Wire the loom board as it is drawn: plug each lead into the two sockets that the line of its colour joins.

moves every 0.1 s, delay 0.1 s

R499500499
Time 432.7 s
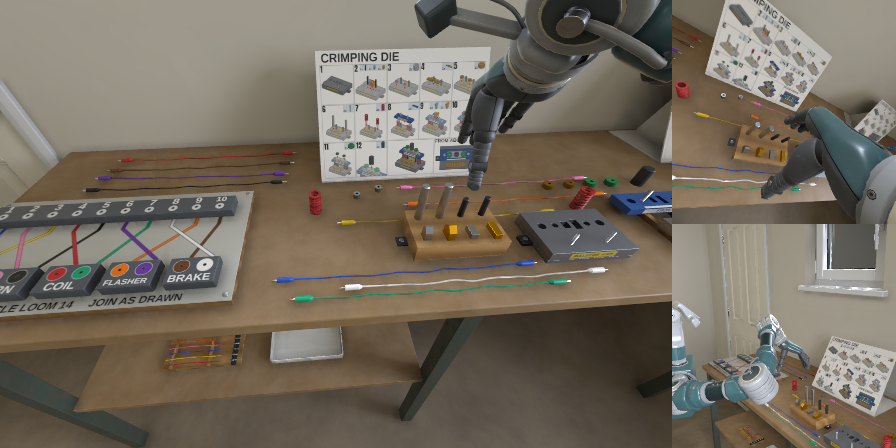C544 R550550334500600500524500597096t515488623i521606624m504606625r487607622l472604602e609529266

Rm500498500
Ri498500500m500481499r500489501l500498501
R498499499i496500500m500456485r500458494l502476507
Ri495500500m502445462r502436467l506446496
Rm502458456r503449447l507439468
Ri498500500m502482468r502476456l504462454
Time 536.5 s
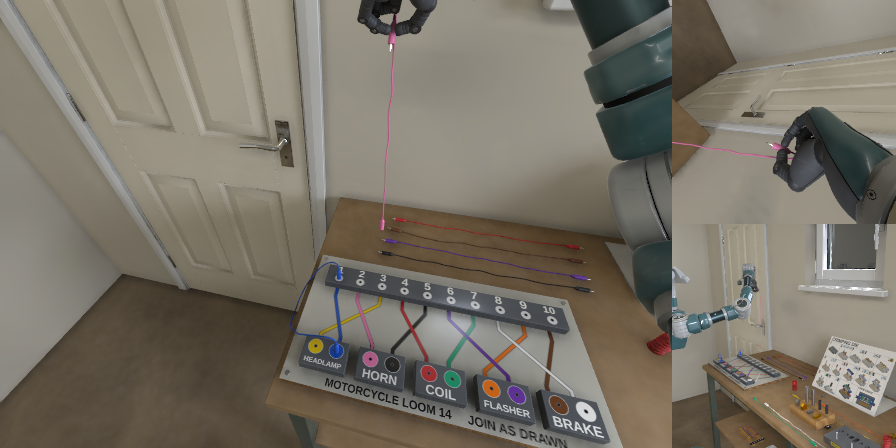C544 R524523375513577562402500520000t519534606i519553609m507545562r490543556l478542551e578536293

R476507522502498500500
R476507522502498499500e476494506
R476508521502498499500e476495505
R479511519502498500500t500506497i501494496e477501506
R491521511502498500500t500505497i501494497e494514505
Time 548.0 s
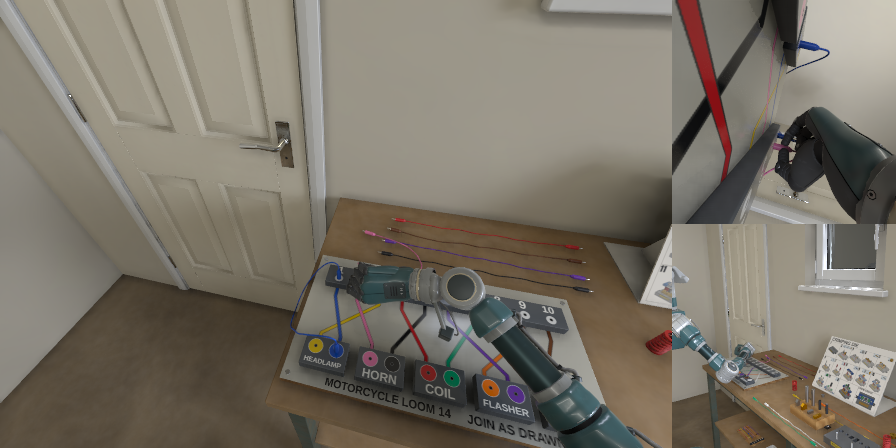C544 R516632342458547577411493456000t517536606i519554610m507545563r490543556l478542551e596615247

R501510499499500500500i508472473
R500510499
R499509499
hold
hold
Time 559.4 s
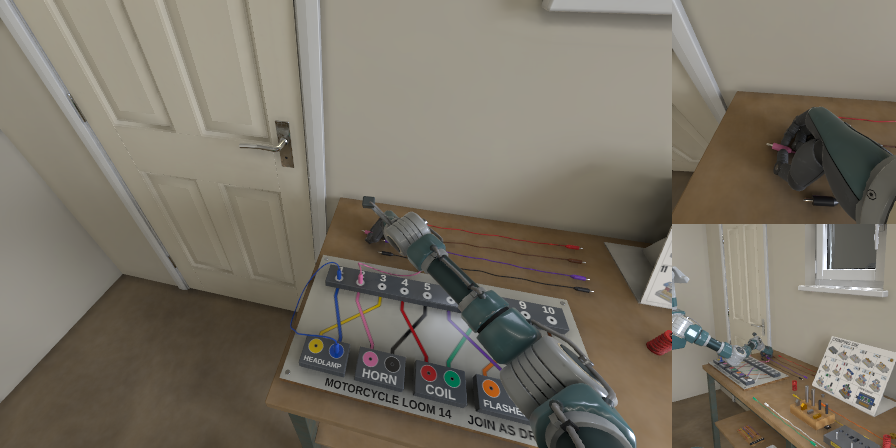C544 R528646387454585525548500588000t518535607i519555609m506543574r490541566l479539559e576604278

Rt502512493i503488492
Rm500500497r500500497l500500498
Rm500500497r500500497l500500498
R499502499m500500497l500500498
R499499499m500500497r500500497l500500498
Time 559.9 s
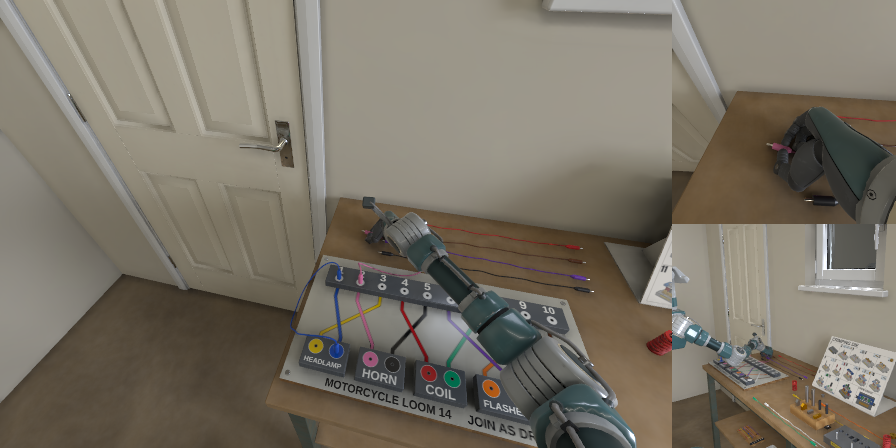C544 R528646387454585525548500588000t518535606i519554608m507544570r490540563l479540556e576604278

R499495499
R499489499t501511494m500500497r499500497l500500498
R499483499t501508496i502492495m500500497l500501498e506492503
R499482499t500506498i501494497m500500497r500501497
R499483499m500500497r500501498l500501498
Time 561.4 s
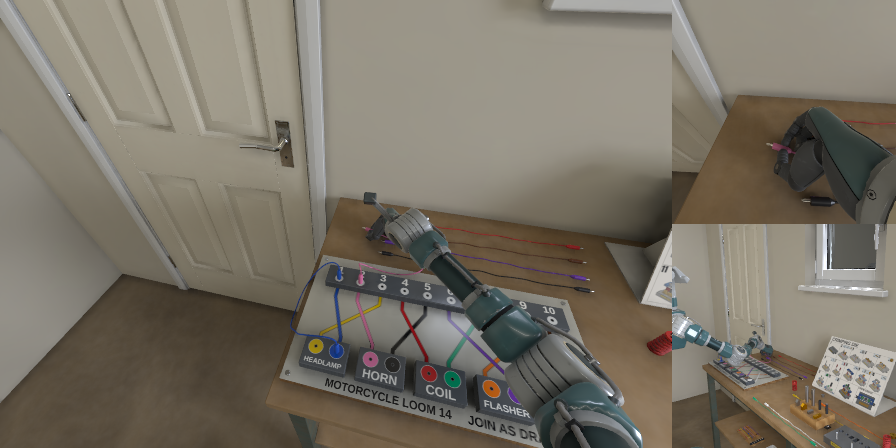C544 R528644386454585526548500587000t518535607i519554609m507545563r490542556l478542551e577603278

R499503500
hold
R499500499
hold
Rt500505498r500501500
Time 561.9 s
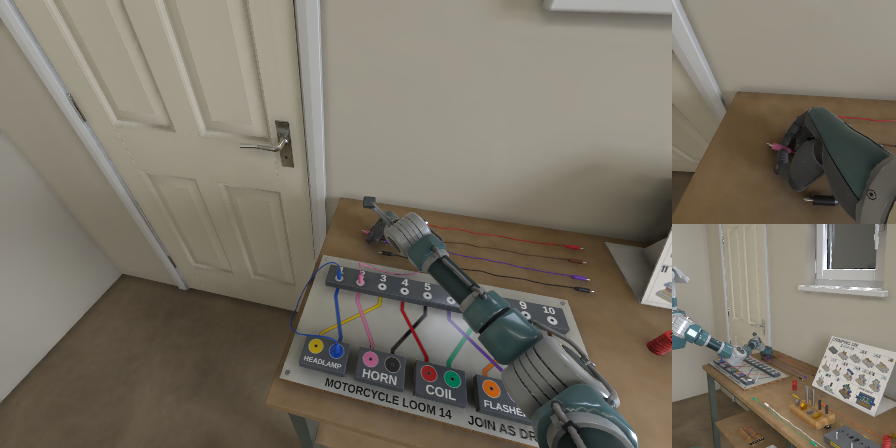C544 R528646387454585526548500587000t518535607i519554609m507545563r490542556l478542551e577604278

Rt500502499i500498499
Rt500499500i500501500r500499500
Rr500499500
Rt500498500i500502500
Rt500497500i500503500
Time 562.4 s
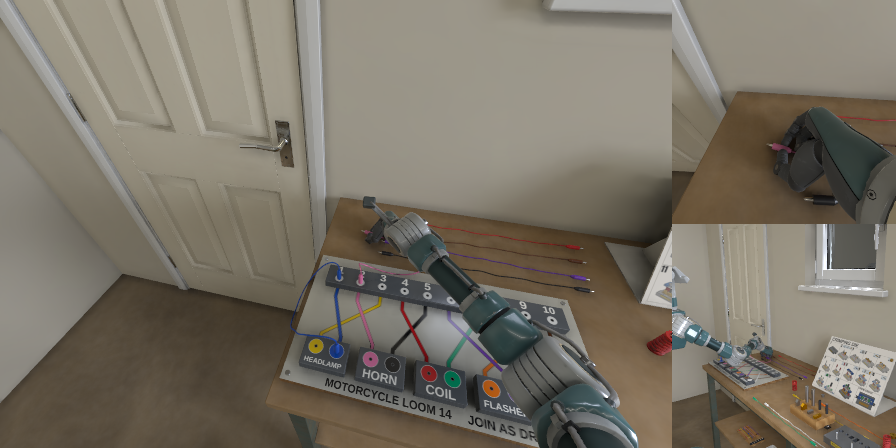C544 R528646386454585526548500587001t518534607i519555609m507545563r490542556l478542551e577604278

Rt500495501i499505500m500500501
Rt500495500i499508499m500499505r500498503l500499501
Rt500498500i499508499m500498507r500499506l501498505
Rm500499507r500499505l500498504
Rt500502500i500501500m500500506l501498504
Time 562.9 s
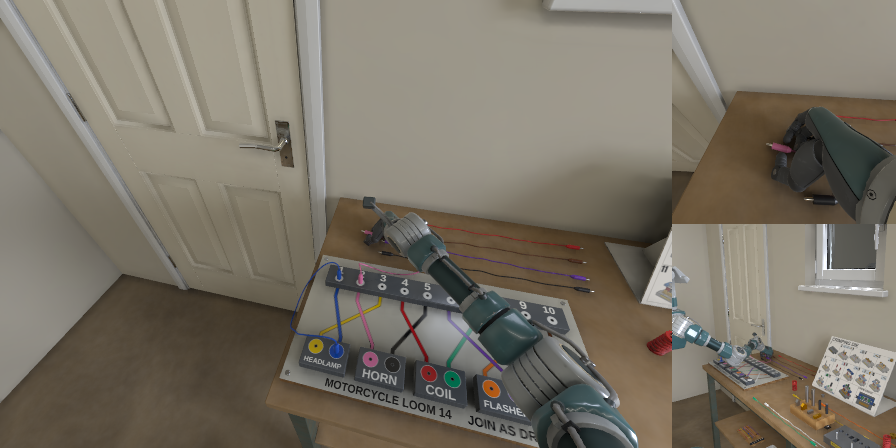C544 R528646386454585526548500587010t518529607i518563608m507543567r490540559l478541552e577604278

R499500499i500498500r500500502l500499505
R499502499i500498500m500501503r500500502
R499503499r500500502
Rr500500502l500500502
Rr500500502l500500503
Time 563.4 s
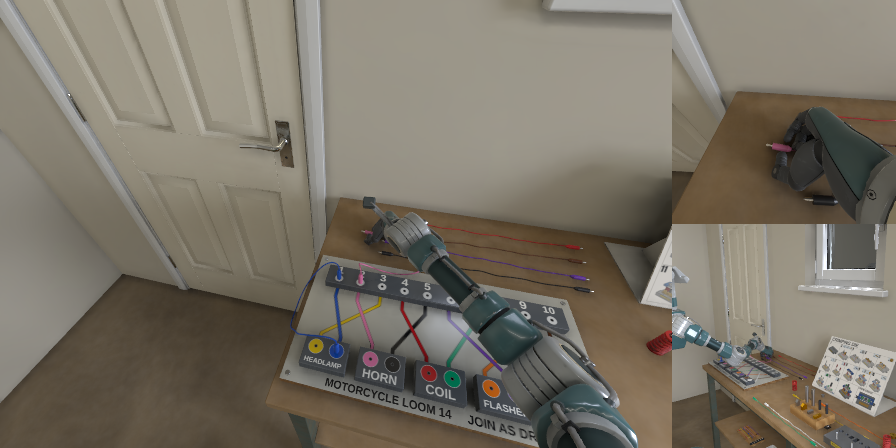C544 R528646387454585526548500588008t518531607i518564608m507544574r490540564l479539558e577604278

Rr500500502
hold
Rt500505500i501495500l500500501
hold
Ri501495500
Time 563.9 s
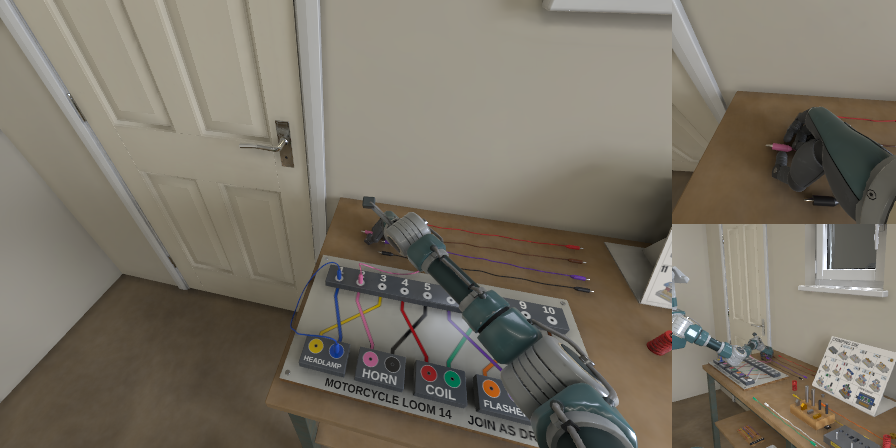C544 R528646387454585525548500588007t518531607i518563608m507544574r490540566l479539560e576604278

Ri500495500l499500500
Ri500495500
Rt500501500i500499500
Rt500501498i501497498
Rt500506496i501492496m500500497r500500497l500500498
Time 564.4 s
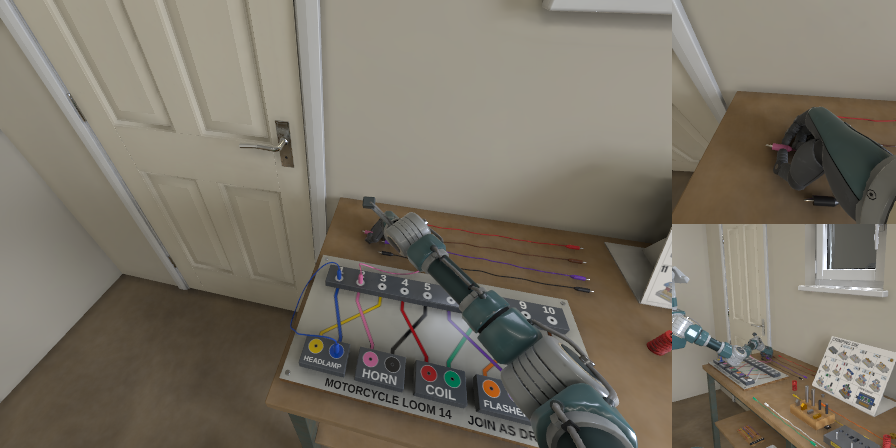C544 R528646387454585525548500588000t518535607i518557608m507544574r490540566l479539559e576604278

Rt501510494i502488494
Rt501511494i502489494m500500497r500500497l501501497
Rm500500497r500500497
Ri502489493m500500497l501501498
R499499499m500500497r500500497l500500498
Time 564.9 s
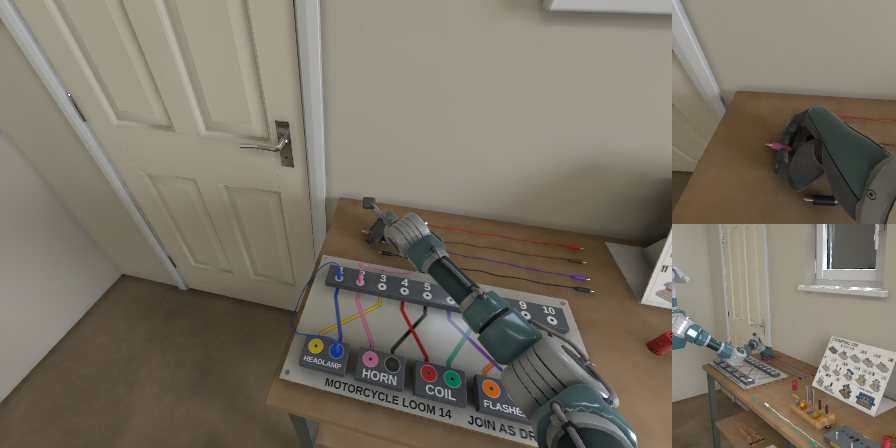C544 R528646387454585526548500588000t518536606i522555608m507544571r490540562l479540556e576604278

R499495499t501511494i500488493m500500497r500500497l500500498
R499490499
R499484499t501508496i502492495m500500497r500501497l500500498
R499483499t500505498i500494497m500500497l500500498
R499483499
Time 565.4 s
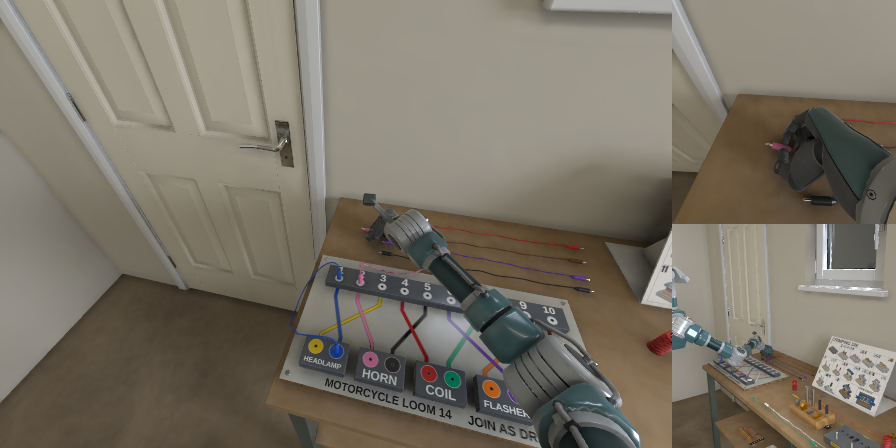C544 R528643386454585526548500587000t518536606i520555608m507544566r490540559l479540553e577603278

R498488499m500501498r500501498l500501499
R499494499l500501499
R499498499
Rr499502499l500501499
hold
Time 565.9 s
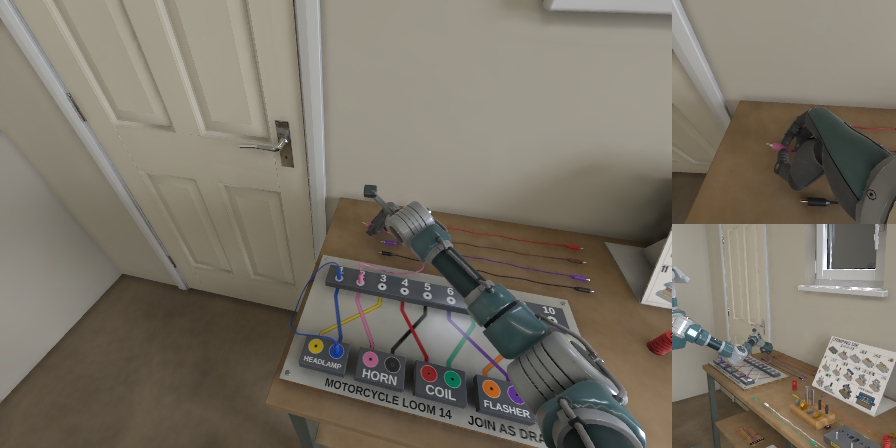C544 R528638386454585526549500587000t517536606i519555608m507545563r490542556l478541551e578602279

hold
hold
R499498499500499500500
R498491498500496498500e505492503
R498481497501493495500e509486505
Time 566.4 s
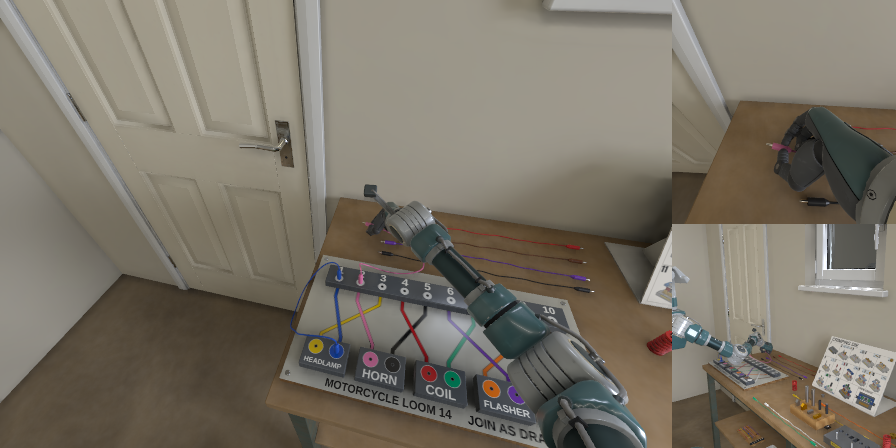C544 R528638386454585525548500588000t517536606i519555608m507545563r490543555l478542551e578602279

R497470495501488493500
R496464493501485491500
R496459492502483490500
R496457491503482490500
R496456491503482490500
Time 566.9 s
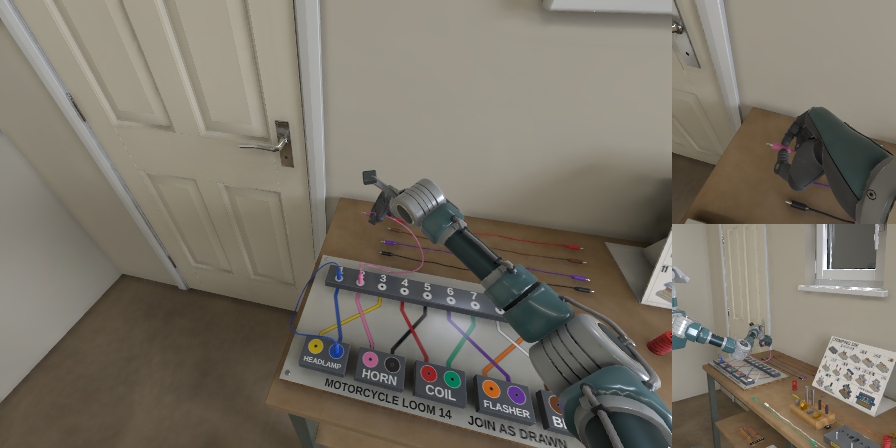C544 R527623384460590518528493596000t517536606i519555608m507545563r490543555l478542551e584593281

R496456491504482490500
R495456491505482490500
R496456490505483491500e510472505
R495456489505483491500
R495458487506482491500
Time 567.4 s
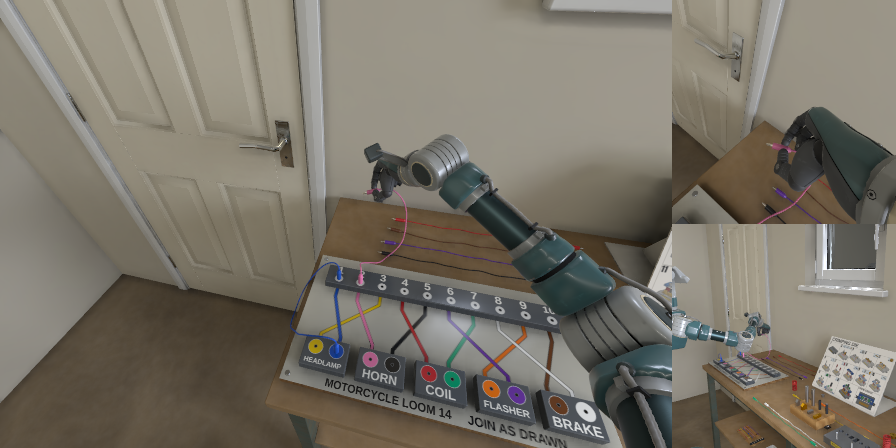C544 R526601380471595514495484599000t517536606i519555608m507545563r490543555l478542551e590580284

R494460484506482492500
R493462481507482492500
R493466478507482493500
R492469476507482493500
R492473475507482493500
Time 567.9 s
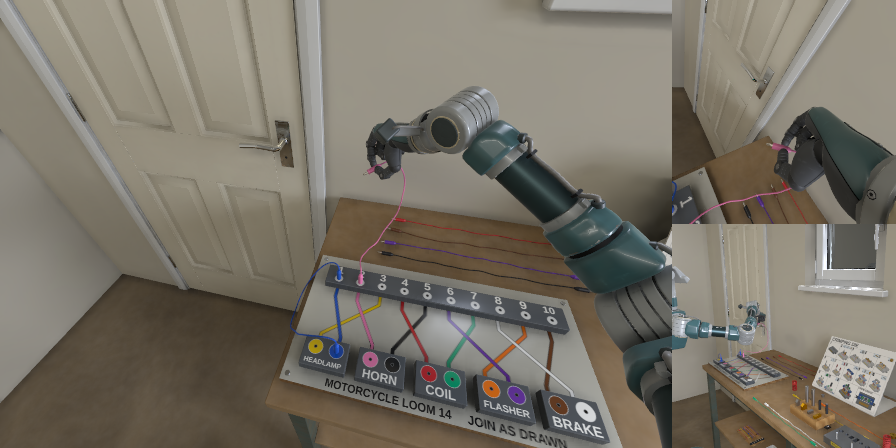C544 R524581372480597517462476589000t517536606i519555608m507545563r490543555l478542551e594570284

R491476474508482494500
R491480472508483494500t500506497
R491482470508483494500t500505497
R491484468508482494500
R490486466508482495500t500506497i501494496e511496491
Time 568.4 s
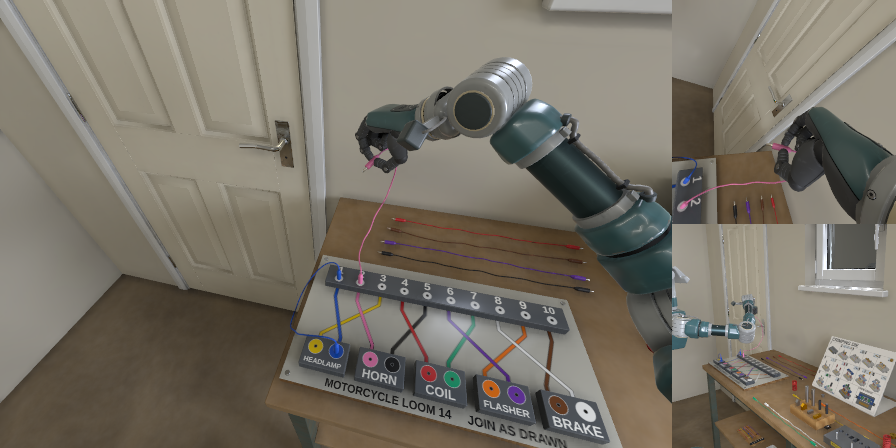C544 R521570359485596525434471569000t517536606i519555608m507545563r490543555l478542551e599566281

R489488464508482496500
R489490462508482496500t500505497i501495497
R489492463509482496500t500507496i501493496
R490495464509482496500t500508496
R492499465509482496500t501509496i502491495
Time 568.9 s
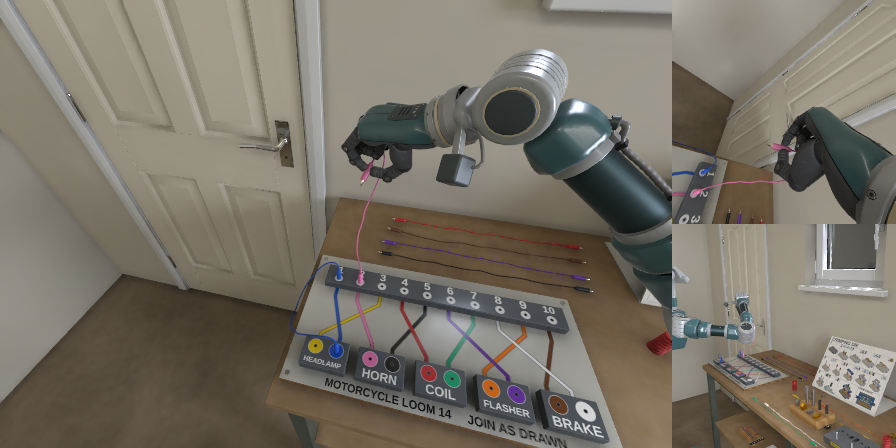C544 R516563341482592535414469540000t517535606i519555608m507545563r490543555l478542551e604565276

R493502467509482496500t501510495i502490494
R495506469509482496500t501511494i502489493
R495508471509482497500t501512494
R497511474509482497500t501511494
R498513478509482498500t501507496i498494496m500500499
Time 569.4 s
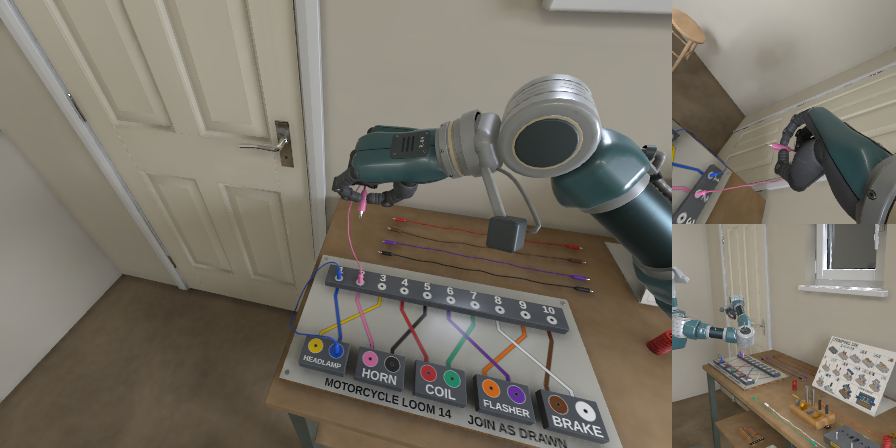C544 R513564325476587543404471505000t516536606i522555609m507545563r490543555l478542551e608570271

R499514480509482498500t502505497i497496497
R500516481509482498500i498495497
R501518483510482498500
R501520484510482499500e505517485
R502521485510483500500
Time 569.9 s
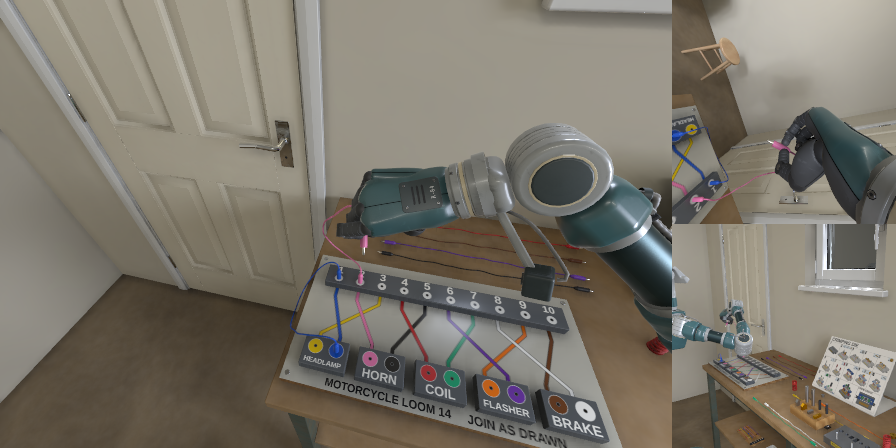C544 R513572315464580547408476470000t516536606i519555609m507545562r490543555l478542551e610579265

R503523486510483500500
R503525487511482500500
R503526488511482501500
R504526488510482501500
R504525488510483502500
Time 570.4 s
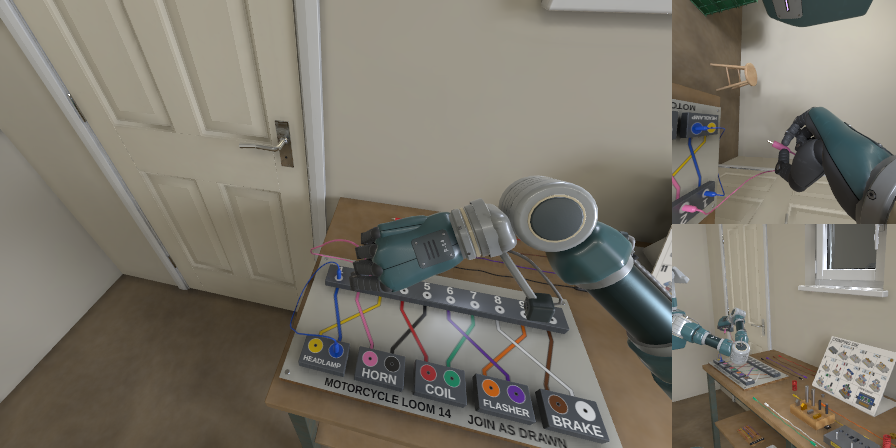C544 R514583308448571548422484439000t516536606i519555609m507545562r490543555l478542551e611588257

R504525489510482502500
R504525489510482503500
R504525490510482504500i501493496
R503525490509483504500t501505498i501494496e497512489
R503525491509482504500e496511493
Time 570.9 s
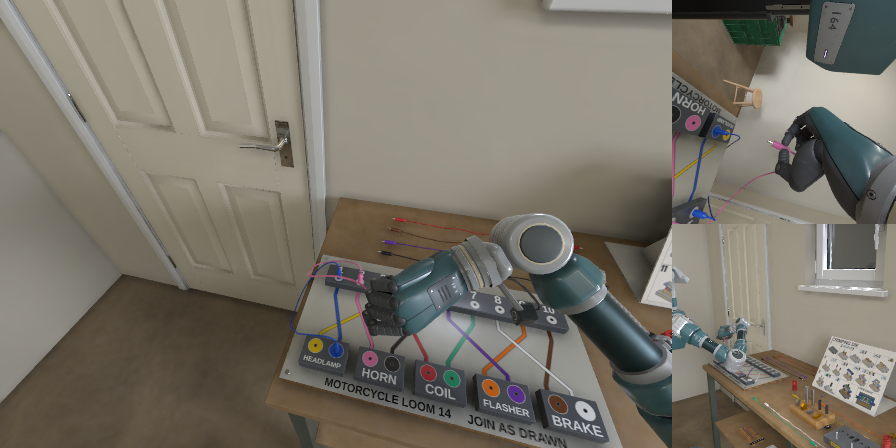C544 R516596303430559540446493416000t516536606i519555609m507545562r490543555l478542551e609598250

R502527493508483504500e495512494
R501536495505489503500e495514490
R500543496502496501500
R500539497
R500527498t502506498
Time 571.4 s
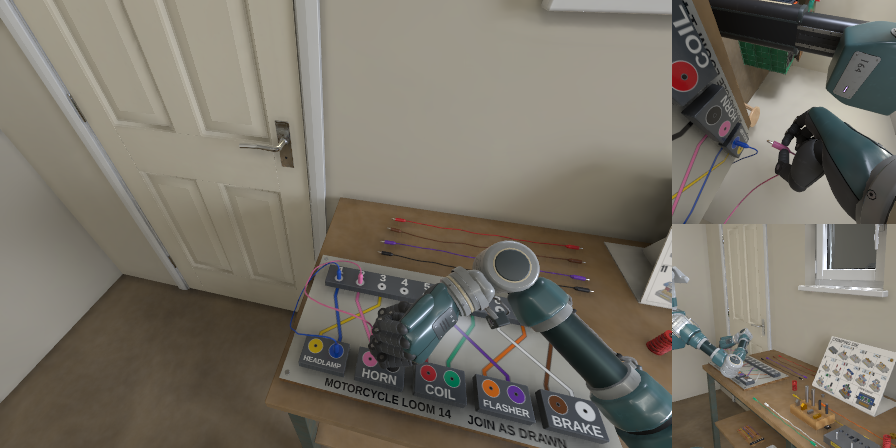C544 R517613299419550529467500406000t516536606i519555608m507545562r490543555l478542551e607604245

R499516500
R498509500t501505498
R498506500t501505498
R499505499
R499503499
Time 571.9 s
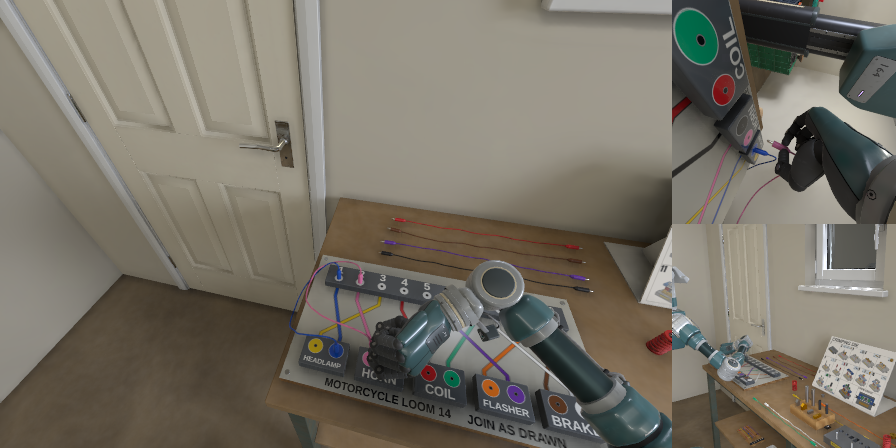C544 R517621298419551529466500406000t516536606i519555608m507545562r490543555l478542551e605607243

hold
hold
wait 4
R498506501499500501500
R497512503497500503500
R496514504497500503500
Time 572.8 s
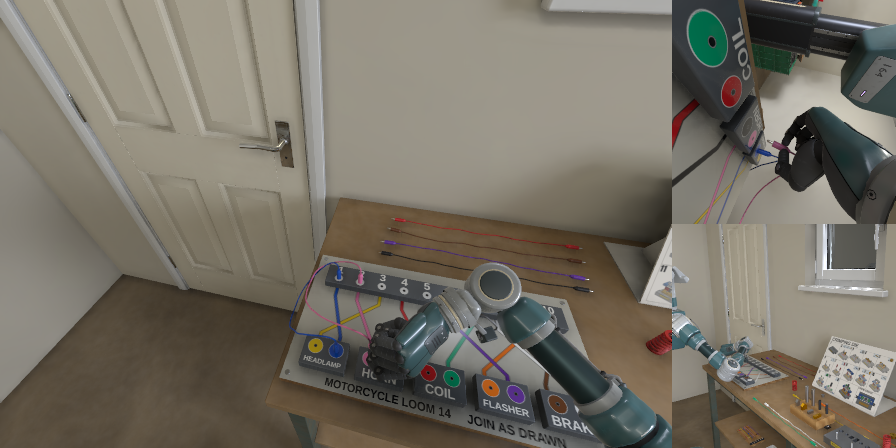C544 R517624299418550528466498406000t516536606i519555608m507545562r490543555l478542551e605608243

R496512503497500503500
R497508501
R499506500
R500504499
R500504499
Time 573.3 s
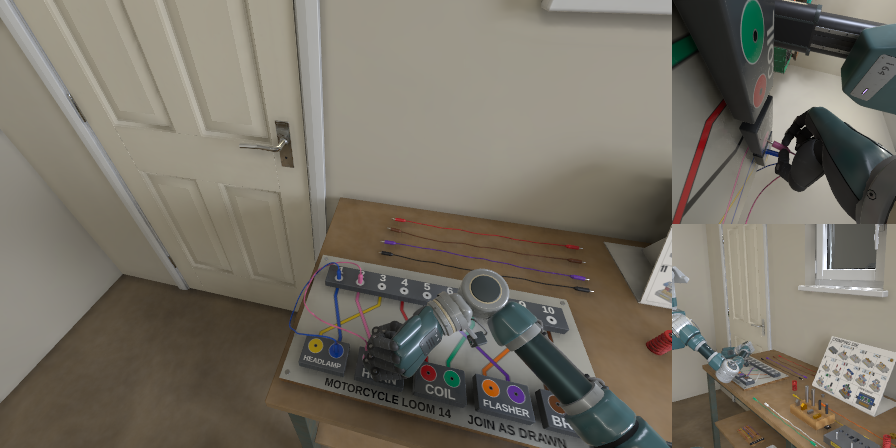C544 R516629300416548526467494406000t516536606i519555608m507545562r490543555l478542551e602611243

R501502498
R502501497
R503501495
R504501495t502507497i502492495m500500501
Rt502508496
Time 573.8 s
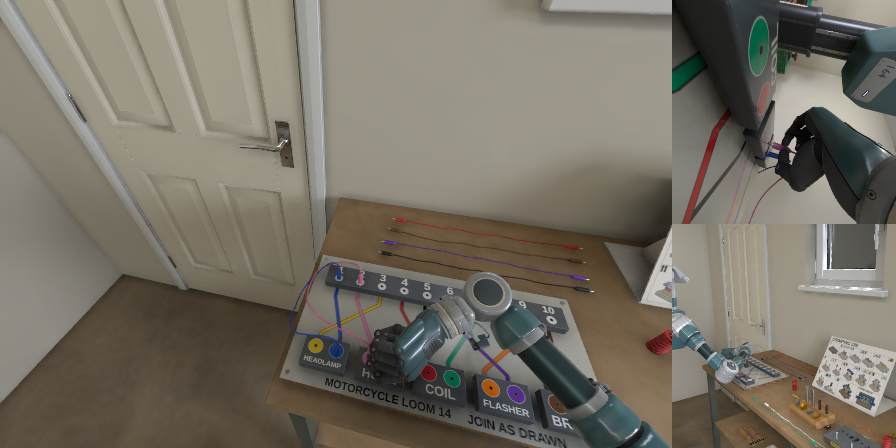C544 R518629299416548527467494406000t516536606i519555608m507545562r490543555l478542551e603611241

Rt502509495i502490494
R498501500t502510495i501489493
R497501501t502507497i501492495
Rt502505498i500494496m500500499
R499502501t502507497i497493495
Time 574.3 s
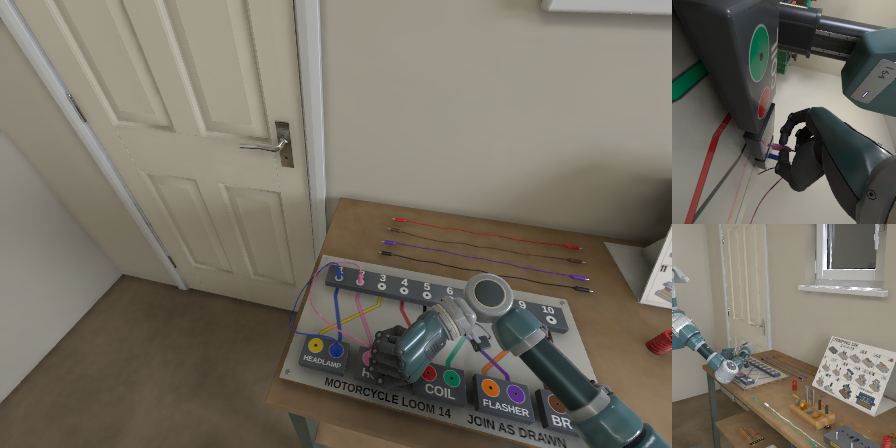C544 R518630299416548526467494406000t516536606i522555608m507545563r490543555l478542551e603611241

Rt502506497i499494496
Rt502505497
hold
hold
Rt502509496i502491495m500500502r500499501l501499501
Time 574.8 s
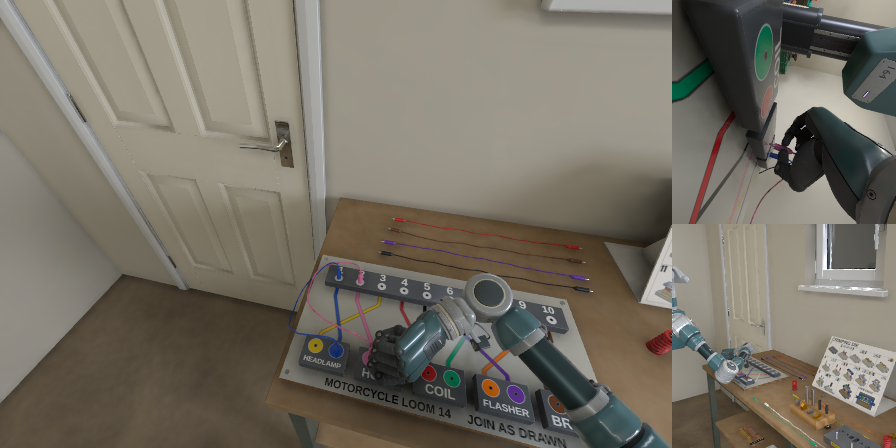C544 R518630299417548527467494406000t517535606i519555608m507545562r490543555l478542551e603611241

R499500498t503514493i503487492
R499501498t503515492m500500501r500500501
R499503499t503518490i503484489r500501500
R499504499t503521487i504482486l500501500
R499504499t504523485i505480484m500500499
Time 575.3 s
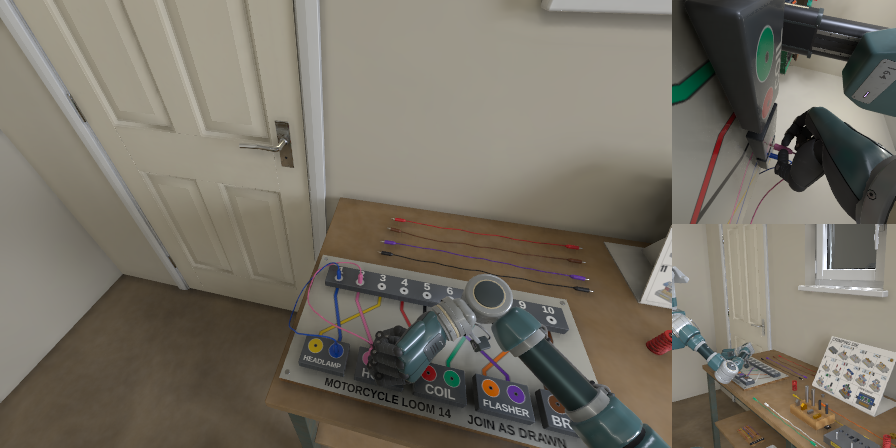C544 R518630299416548527467494406000t517535606i519555608m507545563r490543557l478541552e603611241

R499503499t505525482i506477481
R499504499t505527479i506475478
Rt506529478i507475477r500500499l500500499
hold
hold
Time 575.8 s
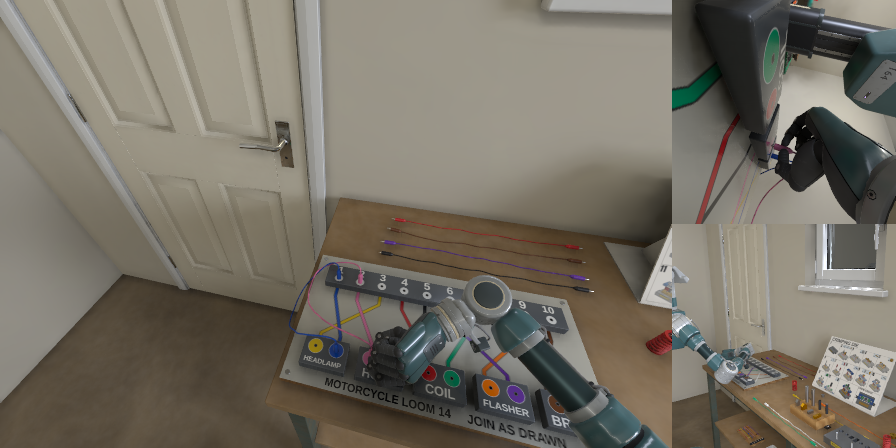C544 R518631299416548527467494406000t517536606i519555609m507545563r490543556l478542551e603611241

R498502498
hold
R498503498
R498504498
R499507498499500500500
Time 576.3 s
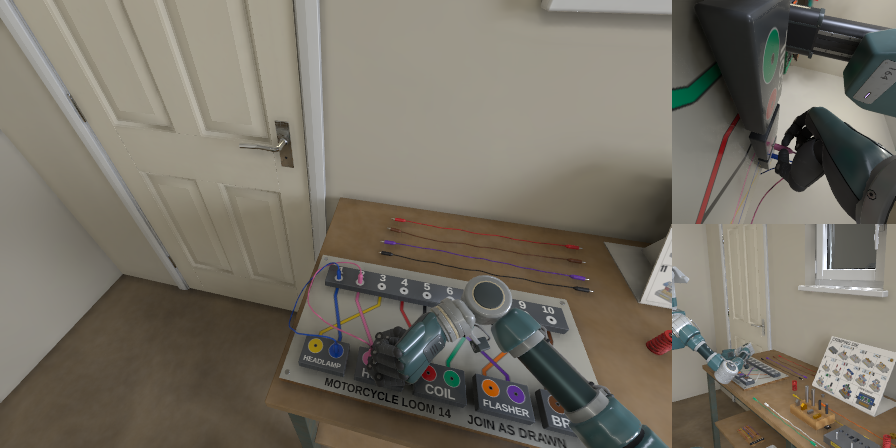C544 R518631299416548527467494406000t516536607i519555609m507545563r490543556l478542551e603611241

R499509499498500500500
R500510500
R500508500498500500500
R500509499t506527479i507473475
R500510499e501499499
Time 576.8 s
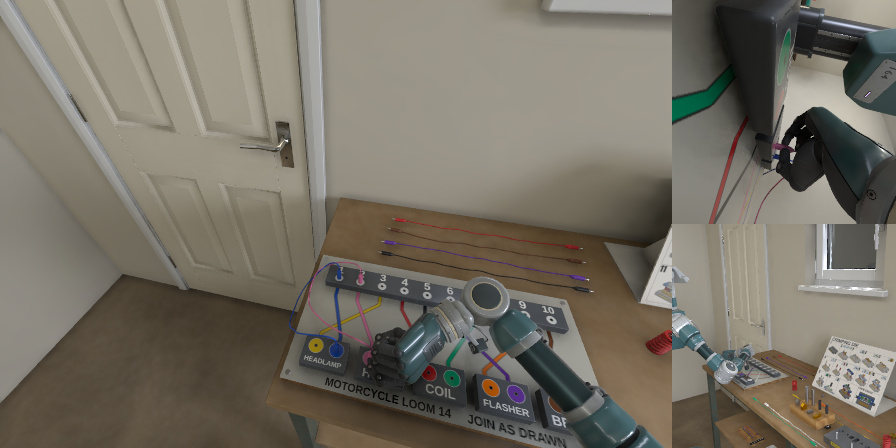C544 R518633299416548526467492406000t515537606i518556609m507545563r490543556l478542551e602612241

hold
R500508498
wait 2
R499504497501500499500
R499501496502500499500
R499500496
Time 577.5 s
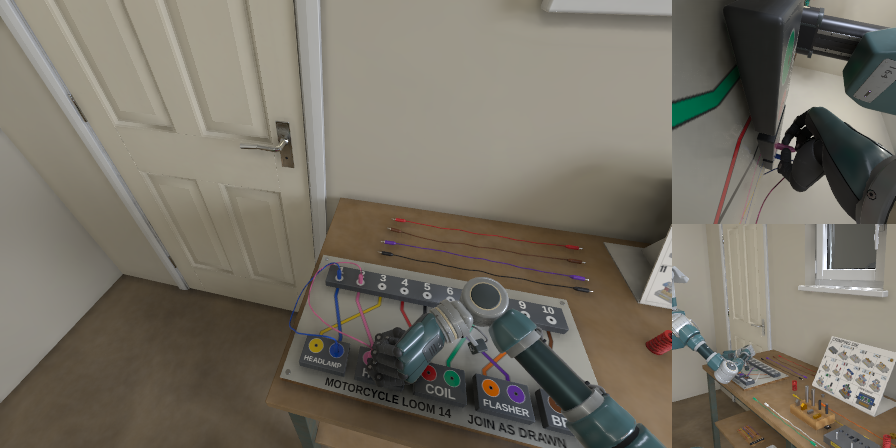C544 R518633299416548526466492406000t514538605i518556609m507545563r490543556l478542551e603611241

R499499497501500499500
hold
hold
hold
hold
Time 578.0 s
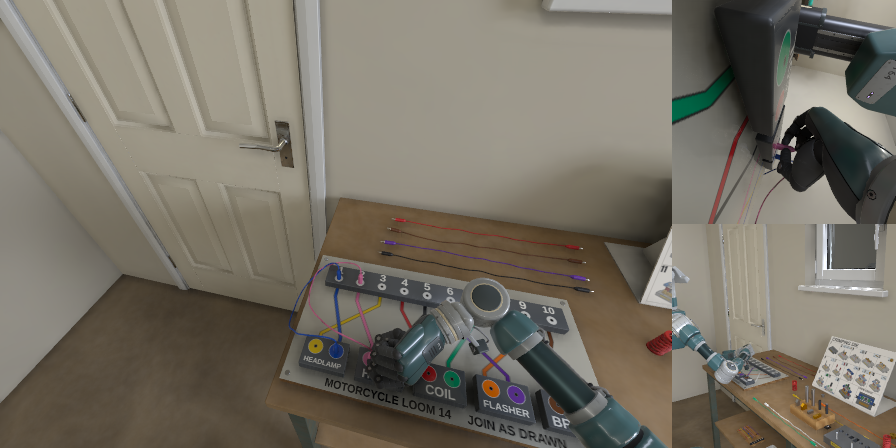C544 R518633298417548527466494406000t514538605i519556609m507545563r490543556l478542551e603611240

hold
Rt503514491i503484489
Rt499500500i500499500
Rt500499500i500501500
R499500498t500498500i499502500
Rt501498499i500503500
Rt500498500i499504500
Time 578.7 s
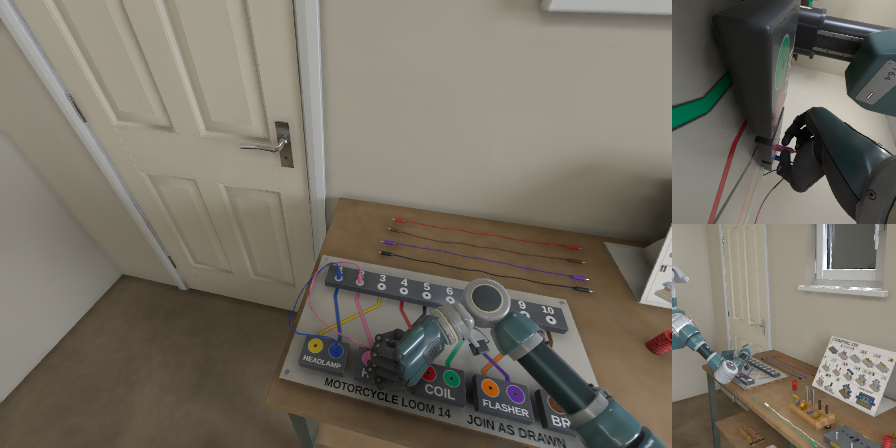C544 R518633298417548527466494406001t514535606i518557610m507545563r490543556l478542551e603611240

Rt501492500i499509499m500499504r500498504l501499503
Rt502493502m500499506l500499503
Rt503496501i500505499r500498507l501498506
Ri500501499m499500506r500499505l500499503
Rm499500506r500500504
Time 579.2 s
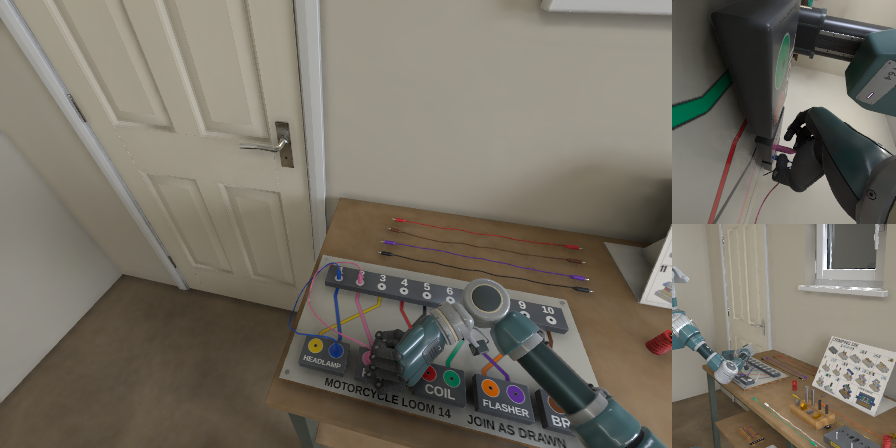C544 R518633298417548527466494406012t517528607i518566608m507544568r490541561l478540555e603611240

Rr500500502l501499503
R503497498m500500502r500500502
R511491495m500500501r500500502
R517485494500501500500l500500502
R519479496500504499500r500500501l500500501
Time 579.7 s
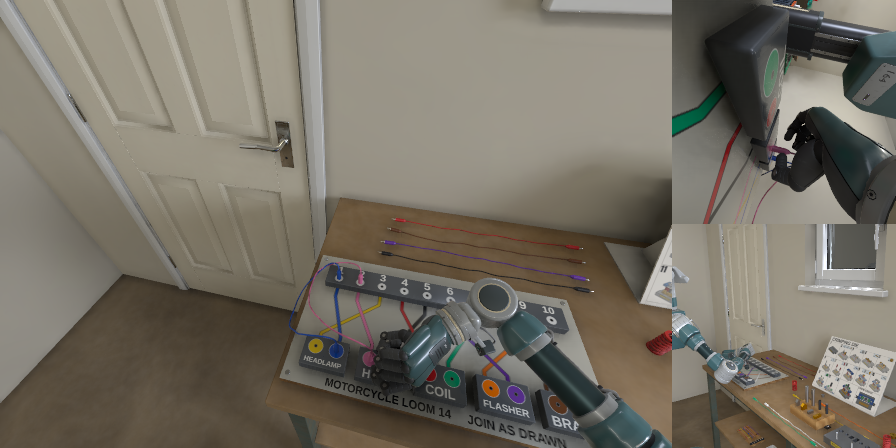C544 R521631297417548527466494406011t517529606i517566608m506544574r490540565l479539559e605610239

R516474501499509498500
R512470506499514497500
R509467509498518497500
R509466511498519497500e517480489
R510468512498519497500e517478490
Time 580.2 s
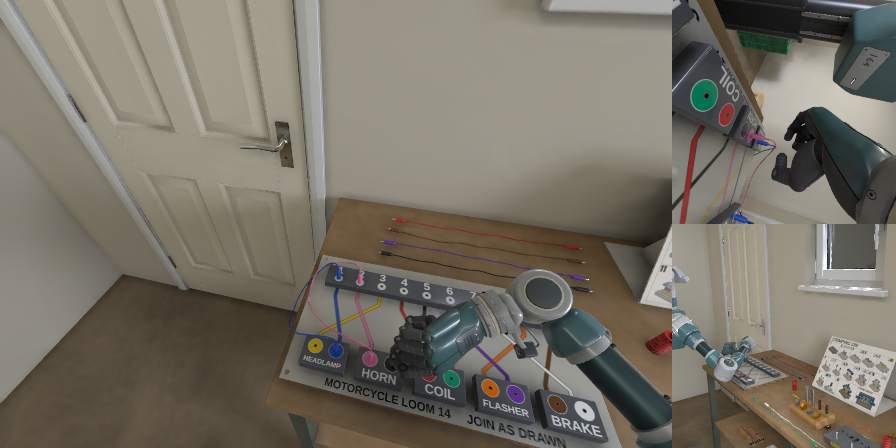C544 R529617300427553543446494416011t517529606i517566608m506544574r490540566l479539560e612603233

R512471512498519497500
R513476511498520497500
R512482509497520497500
R511488507497520497500
R510492507496519497500
